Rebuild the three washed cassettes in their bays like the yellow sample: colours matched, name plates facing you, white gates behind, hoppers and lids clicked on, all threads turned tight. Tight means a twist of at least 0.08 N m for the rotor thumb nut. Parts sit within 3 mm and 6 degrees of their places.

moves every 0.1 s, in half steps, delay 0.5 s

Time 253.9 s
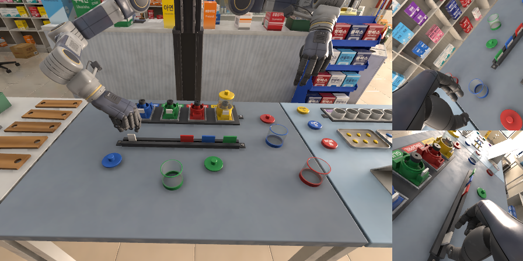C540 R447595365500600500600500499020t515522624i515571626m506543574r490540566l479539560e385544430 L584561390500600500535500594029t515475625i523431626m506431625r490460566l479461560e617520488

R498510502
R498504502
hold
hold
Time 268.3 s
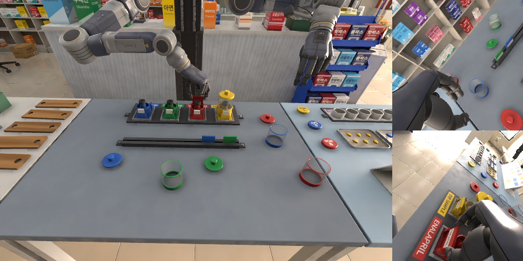C540 R503594416500600501600500498025t516519624i515573626m507545563r490543556l478542551e400548419 L584561390500600500535500594029t515475625i523431626m506431625r490460566l479461560e617520487

R498510502
R498514502
R498514502
R498512502
R498508502
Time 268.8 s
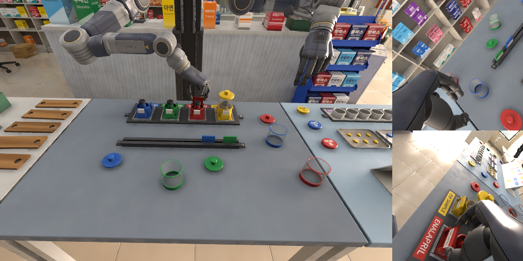C540 R503595416500600501600500498025t516519624i515573626m507545563r490543556l478542551e400548420 L584561390500600500535500594029t515475625i523431626m506431625r490460566l479461560e617520487

R498504502
R498502502
hold
hold
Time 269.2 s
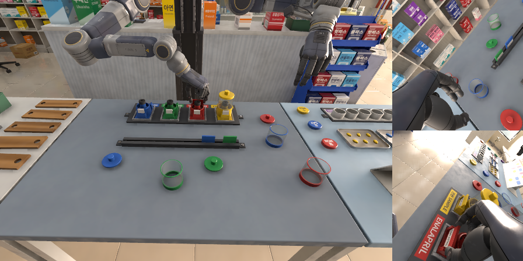C540 R503598416500600501600500498025t516519624i515573626m507545563r490543556l478542551e400550421 L584561390500600500535500594029t515475625i523431626m506431625r490460566l479461560e617520487

Rt501509498i501491498
Rt500503500i500497500
Rt500499500i500501500
Rt500498500i500502500
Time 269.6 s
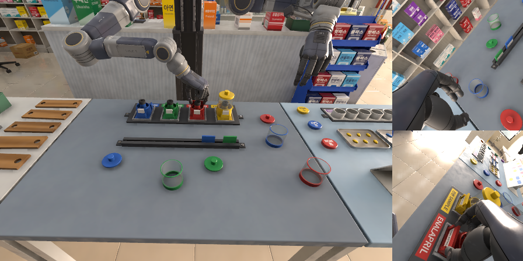C540 R503599416500600501600500498025t516519624i515573626m507545563r490543556l478542551e400550421 L584561390500600500535500594029t515475625i523431626m506431625r490460566l479461560e617520487

Rt500497500i500503500
Rt500496500i500504500
Ri500505500m500499505r500498504l501498504
Rt500499500m500498507l500499503
Rm500498508r500498507l501498506
Rm500500506r500499504l500499503
Rm500501504r500500504l500500503
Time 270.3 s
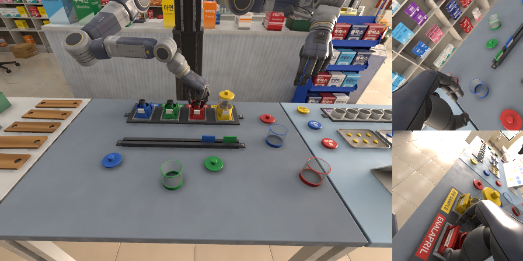C540 R503599416500600501600500498031t516515624i515576626m507545563r490543556l478542551e400550421 L584561390500600500535500594029t515475625i523431626m506431625r490460566l479461560e617520487

R500498500r500500502l500500502
R500494500t500498500i500501500r500500502
R498476502m500500501r500500502
R498456498l500500501
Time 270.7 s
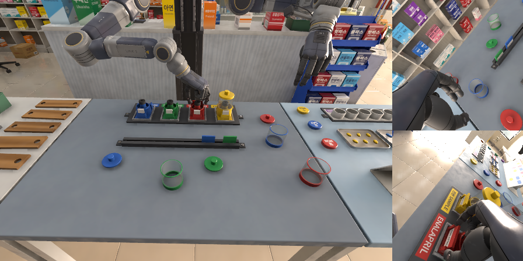C540 R503599416500600501600500498032t516514624i515580626m507543572r490541562l479540556e400550421 L584561390500600500535500594029t515475625i523431626m506431625r490460566l479461560e617520487

R502444474r500499501
R508444448e514460470
R512460424
R512480408l501499501
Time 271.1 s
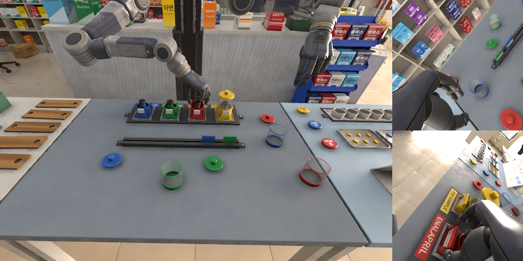C540 R503596416500600501600500498034t516513624i515581626m507544574r490541565l478540558e400549420 L584561390500600500535500594029t515475625i523431626m506431625r490460566l479461560e617520487

R512496404
R514504404498498500500e538490478
R514510406e542492478
R512514406e548498480
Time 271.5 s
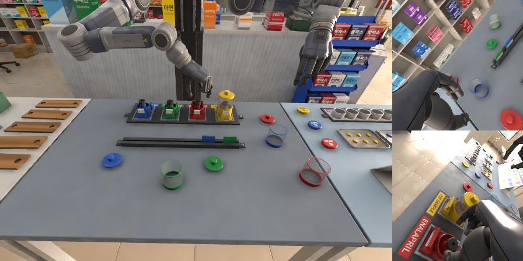C540 R505586405500600501600500498035t516512624i515581626m507544574r490540566l478540559e403542415 L584561390500600500535500594029t515475625i523431626m506431625r490460566l479461560e617520487

R512522410e552500482
R510526418e552502486
R506530446e540508492
R502532474e522512500
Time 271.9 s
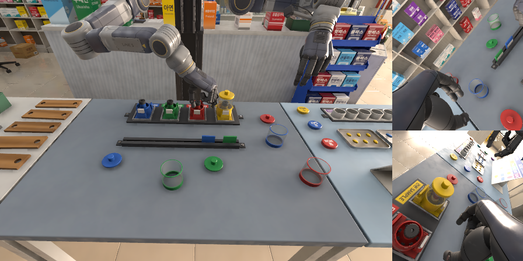C540 R509586383500600501600500499035t516512624i515581626m507544574r490540566l479539560e411540410 L584561390500600500535500594029t515475625i523431626m506431625r490460566l479461560e617520488

R498520492
hold
hold
hold
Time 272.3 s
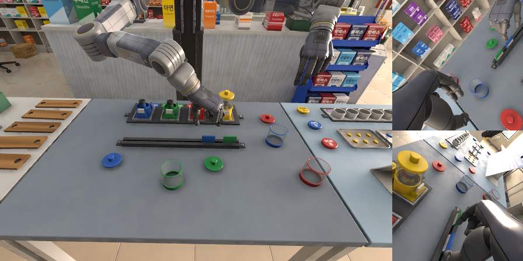C540 R511592366500600501600500499035t516512624i515581626m507544574r490540566l479539560e422541407 L584561390500600500535500594029t515475625i523431626m506431625r490460566l479461560e617520488

R500510502
R500520502
R500524502
R500522502
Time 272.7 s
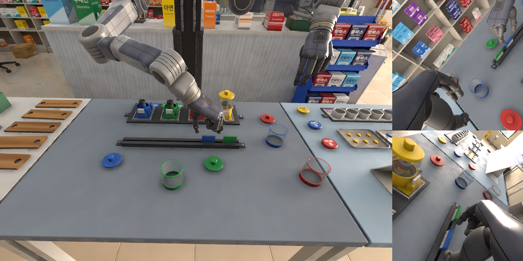C540 R511595364500600500600500499035t516512624i515581626m507544574r490540566l479539560e423542407 L584561390500600500535500594029t515475625i523431626m506431625r490460566l479461560e617520488

R498518502
R498510502
R498504502
hold
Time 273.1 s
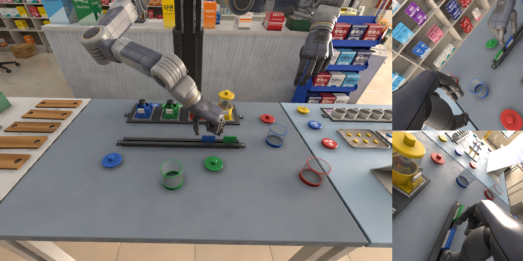C540 R512598364500600500600500499035t516512624i515581626m507544574r490540566l479539560e424544408 L584561390499600500535500594029t515475625i523431626m506431625r490460566l479461560e617520488

hold
Rt500504500i500496500
Rt500505500i500495500
Ri500495500
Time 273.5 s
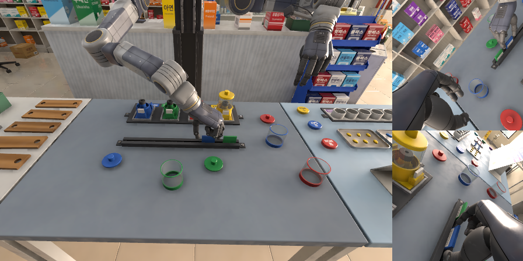C540 R512601364500600500600500499035t516512624i515581626m507544574r490540566l479539560e424546408 L584561390500600500535500594029t515475625i523431626m506431625r490460566l479461560e617520488

Rt500504500i500495500
Rt499504500i500496500
Rt499504500
Rt500502499i500496499
Rt501506499i501492498m500500498r500501498l500501498
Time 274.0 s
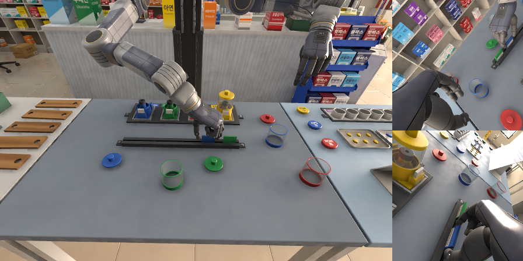C540 R512601364500600500600500499029t516516624i515576626m507544574r490540566l479539560e424546408 L584561390500600500535500594029t515475625i523431626m506431625r490460566l479461560e617520488

Rt501510498i501488497m500500497r500500497l501500497
Rt501512498i501489498m500500497l501500497
Rm500500497r500500497l501500497
Rm500500497r500500497
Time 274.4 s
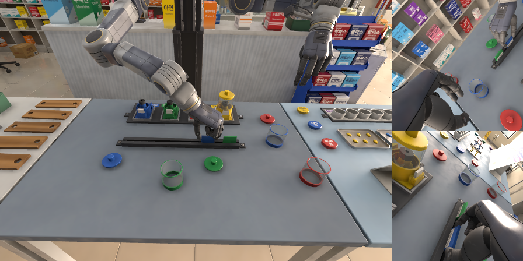C540 R512601364500600500600500499026t515518624i515574626m507544574r490540566l479539560e424546408 L584561390500600500535500594029t515475625i523431626m506431625r490460566l479461560e617520488

Rm500500497l500500498
Ri501489498m500500497r499500497l500500498
hold
R498494502m500500497r500501497l500501498
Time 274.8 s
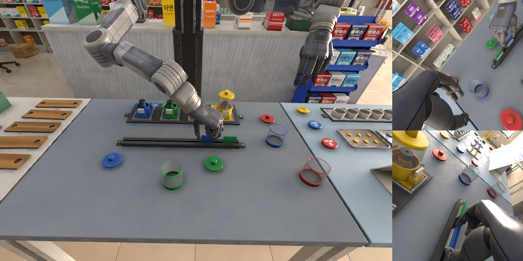C540 R512601364500600500600500499025t515518624i515573625m507544571r491540563l480539556e424546408 L584561390500600500535500594029t515475625i523431626m506431625r490460566l479461560e617520488

R496478504
R490462510m500500497r500501498l500501498
R466456528e454484504
R442456548e426488516
R428462558m500501499r500502499l500501499e418496528
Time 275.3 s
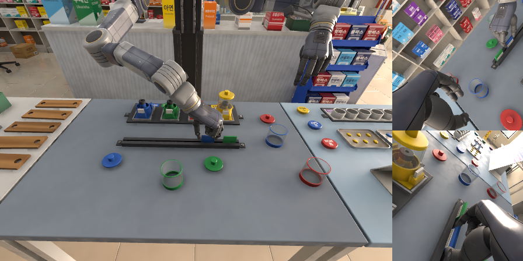C540 R512601364500600500600500499025t515519624i515573625m507544567r490540559l479539554e424545408 L584561390500600500535500594029t515475625i523431626m506431625r490460566l479461560e617520488

R426466562e420498536
R426470564e422498542
R426472562
R426474562
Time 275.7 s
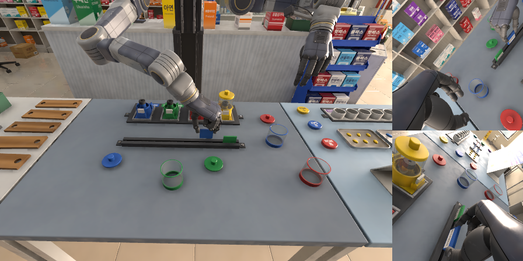C540 R507594368500600500600500499025t516519624i515573625m507544564r490541557l479541552e414543410 L584561390499600500535500594029t515475625i523431626m506431625r490460566l479461560e617520488

R424478564502500500500
R422480564e434500568
R424482566e438498572
R424488566e444502580
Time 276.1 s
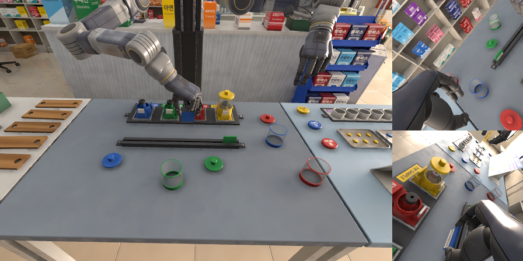C540 R491586382500600499600500498025t516519624i515573625m507545563r490542556l478542551e396543419 L584561390500600500535500594029t515475625i523431626m506431625r490460566l479461560e617520488

R424492564502502500500e450506590
R422500564e458508598
R424510562e466510604
R434530556e478514600
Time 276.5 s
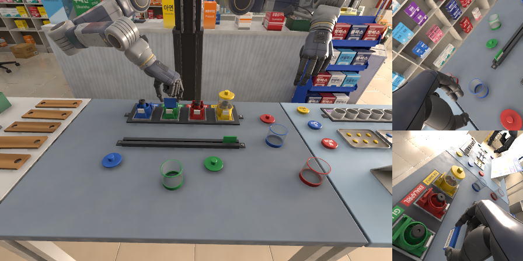C540 R474581395500600500600500498025t516519624i515573625m507545563r490542556l478542551e381543435 L584561390499600500535500594029t515475625i523431626m506431625r490460566l479461560e617520488

R448546544
R470548526
R490540510
R498524500
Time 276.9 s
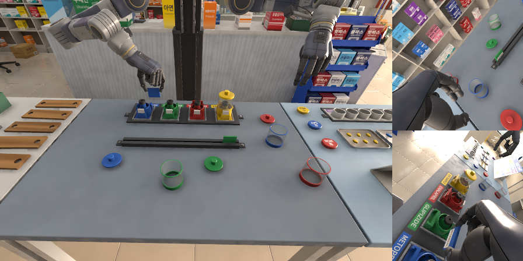C540 R457581409500600500600500497025t516519624i515573625m507545563r490542556l478542551e371545457 L583561390499600500535500594029t515475625i523431626m506431625r490460566l479461560e617520487

hold
R500500502
hold
hold
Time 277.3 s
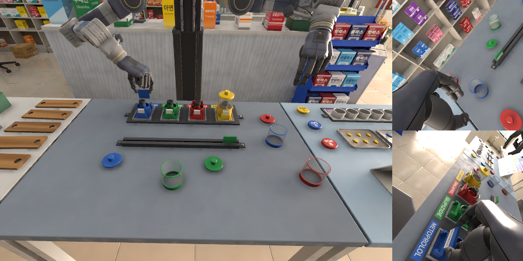C540 R448590417501600500600499497025t516519624i515573625m507545563r490542556l478542551e370549471 L583561390500600500535500594029t515475625i523431626m506431625r490460566l479461560e617520487

R500498500
R502498498500498500500
R502500498
R500504500
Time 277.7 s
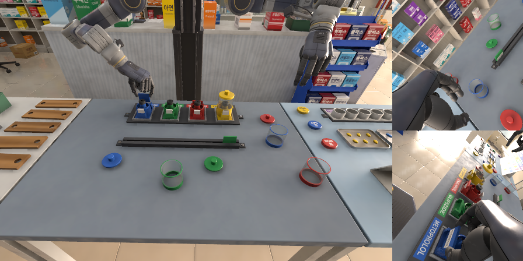C540 R448592417500600501600500497025t516519624i515573625m507545563r490542556l478542551e371550471 L583561390500600500535500594029t515475625i523431626m506431625r490460566l479461560e617520487

R500506502
R500508504
R500508502
R498508502
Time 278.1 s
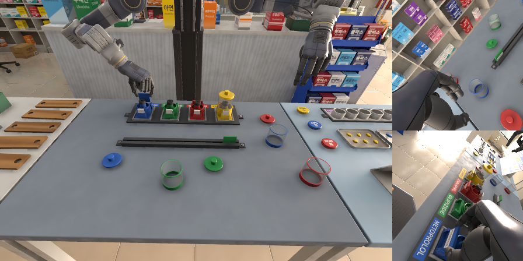C540 R448592417500600501600500498025t516519624i515573625m507545563r490542556l478542551e371550470 L583561390500600500535500594029t515475625i523431626m506431625r490460566l479461560e617520487

hold
R500500502
hold
hold
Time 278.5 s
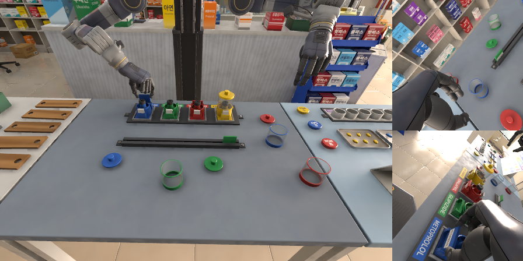C540 R448594417500600501600500498025t516519624i515573625m507545563r490542556l478542551e371550470 L583561390500600500535500594029t515475625i523431626m506431625r490460566l479461560e617520487

R500504502
R500510502
R498514502
R498514502
R498512500
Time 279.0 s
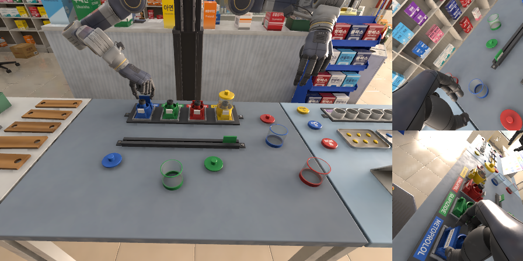C540 R448594417500600501600500498025t516519624i515573625m507545563r490542556l478542551e371551471 L583561390500600500535500594029t515475625i523431626m506431625r490460566l479461560e617520487

R500508502
R500506502
hold
hold
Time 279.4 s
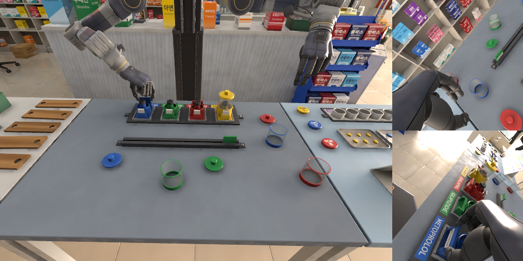C540 R448597417500600501600500498025t516519624i515573625m507545563r490542556l478542551e372552471 L583561390500600500535500594029t515475625i523431626m506431625r490460566l479461560e617520487

hold
Rt500505499i501494499
Rt501500500i500499500
Rt500499500i500502500
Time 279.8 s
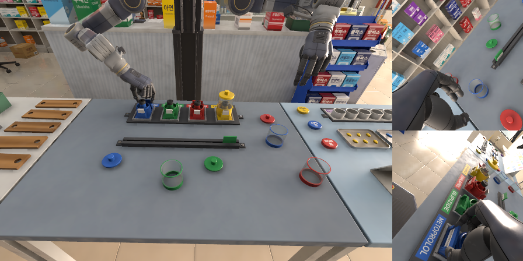C540 R448599417500600501600500498025t516518624i515573625m507545563r490542556l478542551e372553471 L583561390500600500535500594029t515475625i523431626m506431625r490460566l479461560e617520487

Rt500498500i500503500
Rt500497500i500504500
Rt500497500
Ri500503500m500499504r500498502l500499501
Ri500502500m500500506r500498506l500498505
Rt499500500i500502500m500500506l500499504
R500498502m500500506l500499503
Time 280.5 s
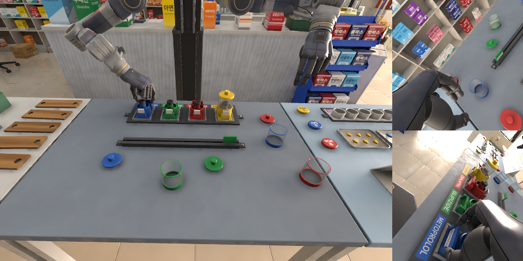C540 R448599417500600501600500498029t516516624i515575625m507545563r490542556l478542551e372553471 L583561390500600500535500594029t515475625i523431626m506431625r490460566l479461560e617520487

R500486502t499498500i500502500m500499505r500500502l500500502
R500466502m500499504r500500502
R512448494l501500502e492478470
R532438480r500500502e496474436
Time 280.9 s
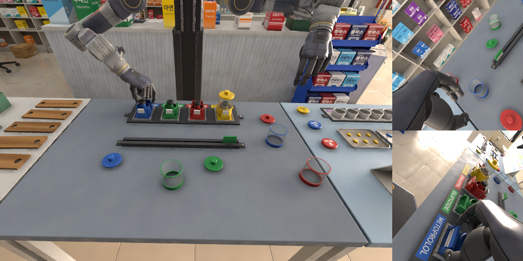C540 R448599417500600501600500498032t516514624i515579625m507544567r491540560l478540554e372553471 L583561390500600500535500594029t515475625i523431626m506431625r490460566l479461560e617520487

R554444466r500500502l500500502
R570462456l500500502
R580478450r500500502
R582488448e546488394
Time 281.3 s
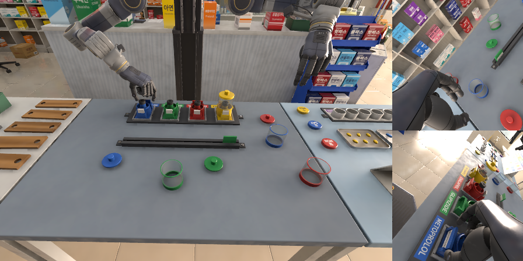C540 R449594416500600501600500498034t515512624i515581625m507543573r491540563l478540556e371550468 L583561390500600500535500594029t515475625i523431626m506431625r490460566l479461560e617520487

R582494448498500500500e552486404
R582498448e560490412
R582502448e566492420
R582504446e568492430
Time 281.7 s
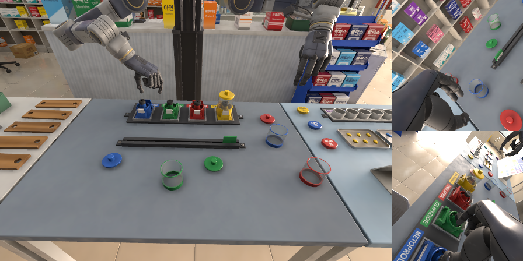C540 R462583408500600501600500498035t515512624i515581625m507543574r491540565l478540559e376547446 L583561390500600500535500594029t515475625i523431626m506431625r490460566l479461560e617520487

R580506448e572492438
R580510448e576492444
R580512448e580492450
R580512446e582494458
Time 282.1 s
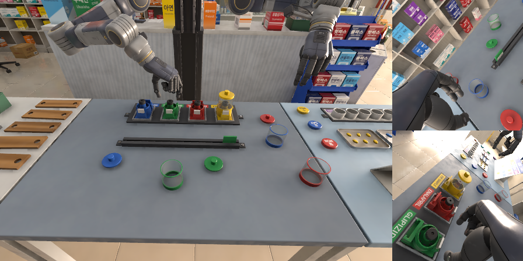C540 R481582396499600501600501499035t515512624i515581625m507543574r491540566l479540559e389544426 L584561390500600500535500594029t515475625i523431626m506431625r490460566l479461560e617520487

R580516448e586494464
R578518448e590494470
R576520448e592494478
R572524450e594494484
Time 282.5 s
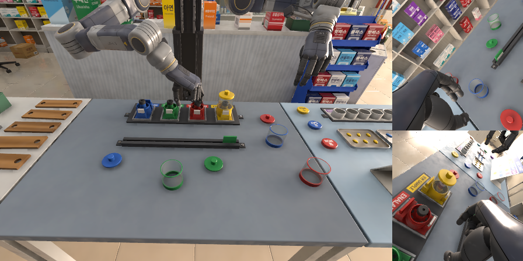C540 R499584384499600501600501498035t515512624i515581625m507543574r491540566l479540559e407542412 L584561390500600500535500594029t515475625i523431626m506431625r490460566l479461560e617520488

R558528460e582498492
R532530476e552506500
R510524490e522508504
hold
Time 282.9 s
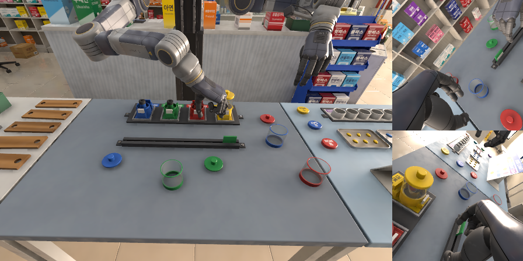C540 R518588372499600501600501498035t515512624i515581625m507543574r491540566l479540559e427540405 L584561390500600500535500594029t515475625i523431626m506431625r490460566l479461560e617520488

hold
hold
hold
R500510500498498500500
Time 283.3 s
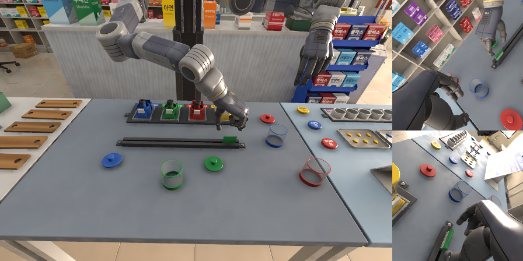C540 R529594365499600501600501498035t515512624i515581625m507543574r491540566l479540559e439540405 L584561390499600500535500594029t515475625i523431626m506431625r490460566l479461560e617520488

R500520498
R500524500
R498524502t500501500
R498518502
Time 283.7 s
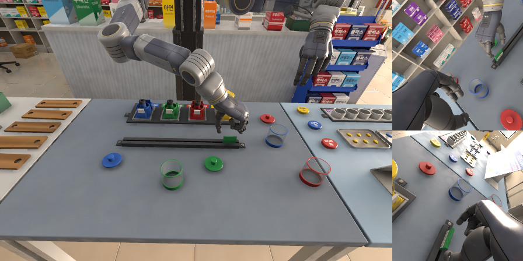C540 R529595364500600500600500498035t515512624i515581625m507543574r491540566l479540559e439541405 L584561390500600500535500594029t515475625i523431626m506431625r490460566l479461560e617520488

R498510502
hold
hold
Rt500504500i500496500
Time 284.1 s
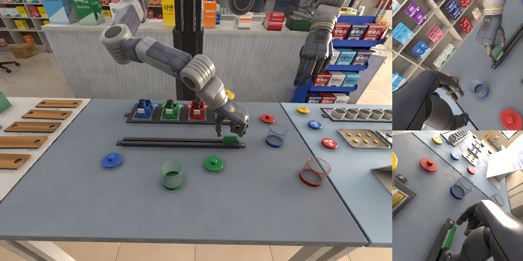C540 R530599364500600500600500499035t515512624i515581625m507543574r491540566l479540559e441543406 L584561390499600500535500594029t515475625i523431626m506431625r490460566l479461560e617520488

Rt500505500i500495500
Rt500505500i500495500
Rt500504500i500495500
Rt500503500
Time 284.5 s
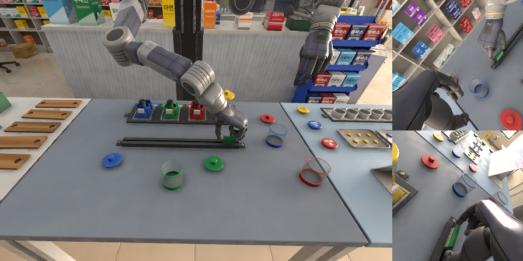C540 R530601364500600500600500499034t515513624i515581625m507543574r491540566l479540559e441544406 L584561390500600500535500594029t515475625i523431626m506431625r490460566l479461560e617520488

Rt500499500i501500500
Rt501503500i501497500r500500499
Rt501508499i501492499m500500498r499500497l500500498
Rt501511498i501489498m500500497
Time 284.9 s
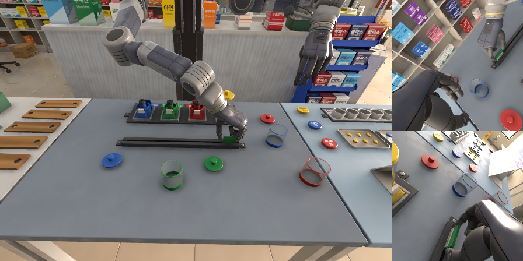C540 R530601364500600500600500499026t515518624i515575625m507543574r491540566l479540559e441544406 L584561390500600500535500594029t515475625i523431626m506431625r490460566l479461560e617520488

Rm500500497r500500497l501500497
Rt500511498i501488498m500500497r500500497
Rm500500497l501501498
Ri501489498m500500497r500500497l500501498
R498496502m500500497l500500498
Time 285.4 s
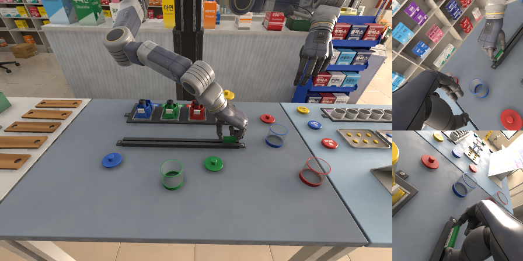C540 R530601364500600500600500499024t515519624i515573625m507543572r490540564l478540558e441544406 L584561390500600500535500594029t515475625i523431626m506431625r490460566l479461560e617520488

R496478504m500500497r500501497l500500498
R488458512
R466452534m500500497r500501497l500501498e444486496
R442454556502500500500e416492502
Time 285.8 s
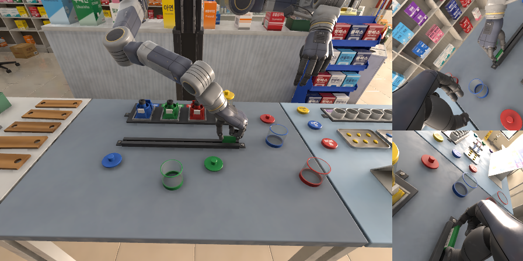C540 R530601364500600500600500499024t515519624i515573625m507543569r490540561l479540555e441544406 L584561390500600500535500594029t515475625i523431626m506431625r490460566l479461560e617520488

R430458566e408500512
R428462570m500501499r500501499l500501499e408502520
R428468572e414500524
R428472572e418502530
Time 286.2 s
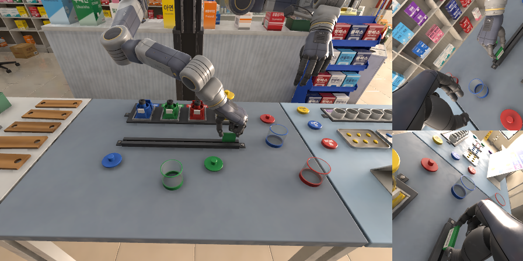C540 R528596366500600499600500499024t515519624i515573625m507543566r490541558l478541553e434542405 L584561390499600500535500594029t515475625i523431626m506431625r490460566l479461560e617520488

R428474572e422502536
R426476574502502500500e424504544
R424482574e424504550
R424486574
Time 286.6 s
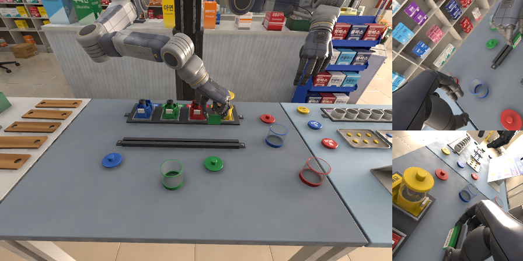C540 R513587380500600500600500499024t515519624i515573625m507544563r490542556l478542551e414541409 L583561390499600500535500594029t515475625i523431626m506431625r490460566l479461560e617520488

R426494574
R428506572
R434528564e442518582
R446546552
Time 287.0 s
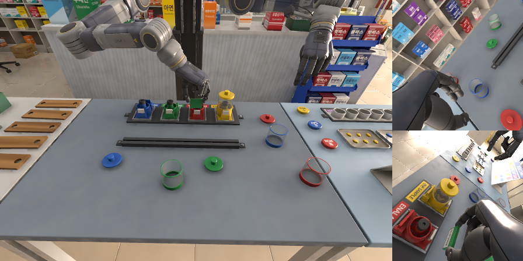C540 R495581398500600500600500498025t515519624i515573625m507544563r490542556l478542551e396542419 L584561390499600500535500594029t515475625i523431626m506431625r490460566l479461560e617520488

R468550532
R490542512
R498524502
R500508500
